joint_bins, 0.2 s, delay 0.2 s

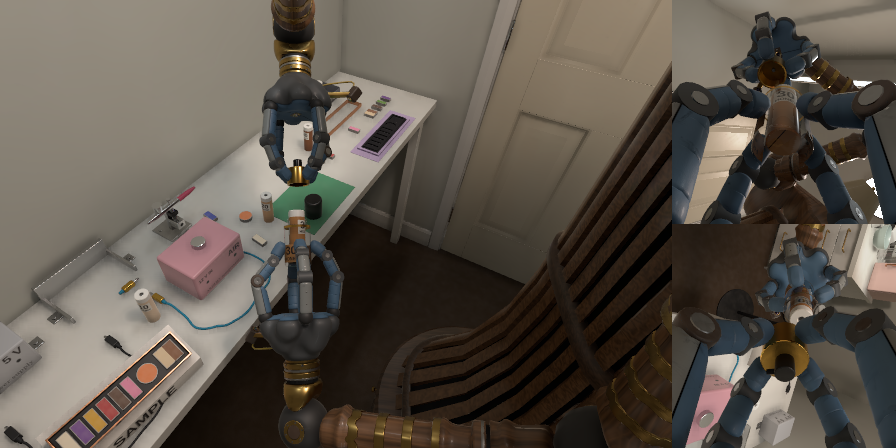R joints -36 105 131 118 96 99 51, 521 -75 1078, -15 77 -62, 67 54 50, 33, tips 0 -25 178, 26 0 178, 0 27 179, -26 0 178. L joints -54 -12 46 82 137 -85 147, 501 50 1008, 17 -80 57, 95 30 14, 38, tips 0 28 177, 29 0 178, -1 -29 178, -28 0 178. Torso joints 468. Base. Camera 395 495 1548, 6 -69 -72, -99 -12 3

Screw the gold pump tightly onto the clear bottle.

127 127 131 127 130 127 129 23 128 125 130 133 128 132 128 131 131 124 128 131 128 128 128 128 128 128 128 30 128 128 128 128 128 128 128 128 128 128 128 128 128 128 128 128
